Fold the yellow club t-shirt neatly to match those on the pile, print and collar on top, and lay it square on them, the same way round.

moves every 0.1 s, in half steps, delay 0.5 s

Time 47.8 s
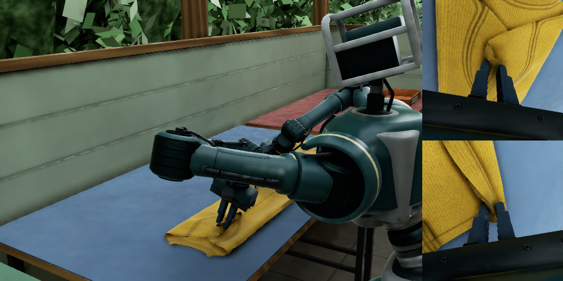C516 R536641619454583530430445546018e621572642 L504640533473595518421467552018e481569461

R507502495491500484500 L507504495496500491500
R507504493490500486500 L509504494496500491500
R512504492490500488500 L511502494495500493500
R514502490492500488500 L512502492495500493500
R514502490492500488500 L514502490495500493500
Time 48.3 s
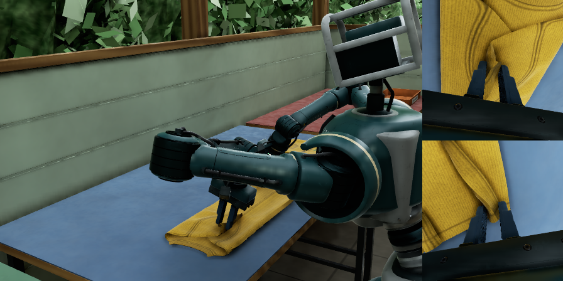C516 R537642618464590524425457550020e618570641 L505640533479597514419475553020e481569461

R514502490492500488500 L516504489495500493500
R516502489492500488500 L517502487495500493500
R516500489492500488500 L516502489495500495500
R516500489494500489500e494490497 L516500489495500495500
R516500491494500491500 L516500491497500495500
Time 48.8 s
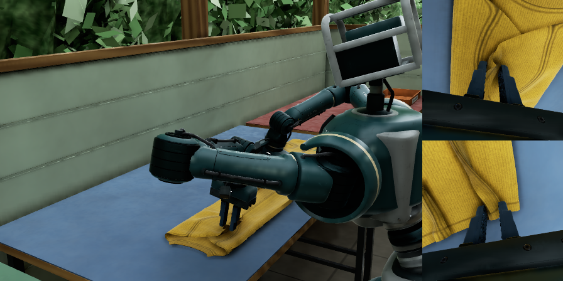C516 R540642616476596516420471553020e617570641 L508641531486599510418483554020e481570461

R516500491495500493500 L514500490497500495500
R516500491495500493500 L514500489497500495500e502494500
R514498489495500493500 L514500489497500495500
R514498490495500493500 L514498490
R514496492495500493504 L514498492499500496504
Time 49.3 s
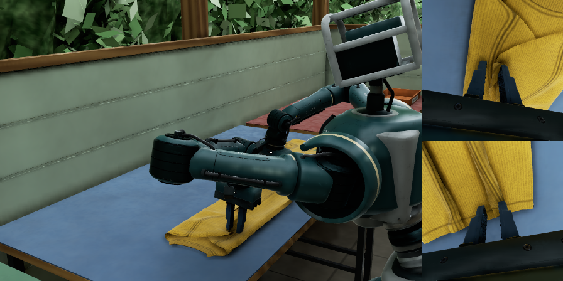C516 R544643613486599509418483554020e616568641 L512642528492600505417490555020e481570461

R512490492497500493500 L512492492497500495500
R510482492497500493506 L510486492496500497505
R509472494497500495500 L509474494498500498500
R509464496497500495504 L509464496499500496504
R509456496495500493500 L507458495
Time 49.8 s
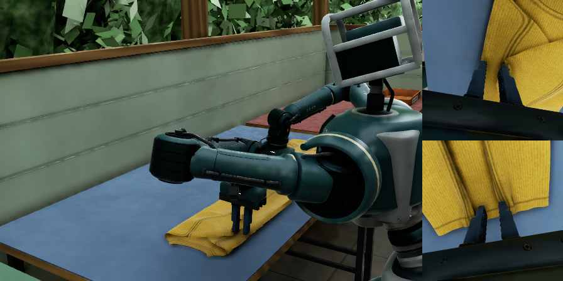C516 R548642611493600505417491555020e617568641 L516641525495600503417495555020e481570460

R505454495 L507458495498500498500
R503472496498500498500 L505474497
R502492500 L500492500498500500500
R500500502
hold
